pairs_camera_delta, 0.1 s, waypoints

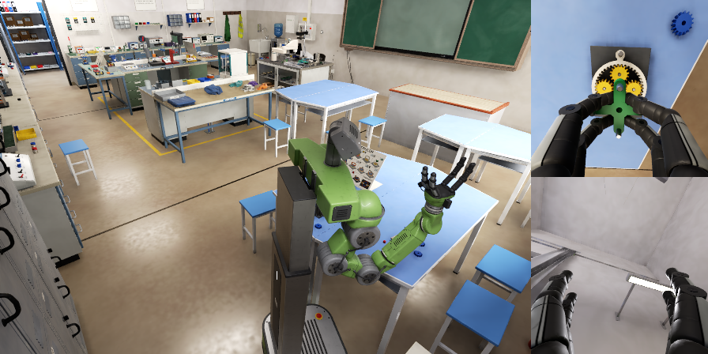R 597 -29 966, -6 -80 -60, -96 21 -19, 126, tips 18 -74 147, 18 74 147, -18 74 147, -18 -74 147. L 342 107 1974, -1 85 52, -77 33 -55, 10, tips 18 13 146, 18 -13 145, -18 -13 145, -18 13 145. Base. Camera 1233, 0 -86 -51

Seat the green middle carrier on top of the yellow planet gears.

R: position x=+0 y=+0 z=-1 rotation rx=+0.1 ry=+0.0 rz=+0.0 thumb thumb_x=+0 thumb_y=+0 thumb_z=+0 index index_x=+0 index_y=+0 index_z=+0 middle middle_x=+0 middle_y=+0 middle_z=+0 ring ring_x=+0 ring_y=+0 ring_z=+0 | L: position x=+1 y=+3 z=+0 rotation rx=+0.3 ry=+0.5 rz=-0.4 grip=-10 thumb thumb_x=+0 thumb_y=-15 thumb_z=-7 index index_x=+0 index_y=+22 index_z=-11 middle middle_x=+0 middle_y=+22 middle_z=-10 ring ring_x=+0 ring_y=-21 ring_z=-10 | base forward=+0 left=+0 turn_left=+0.0
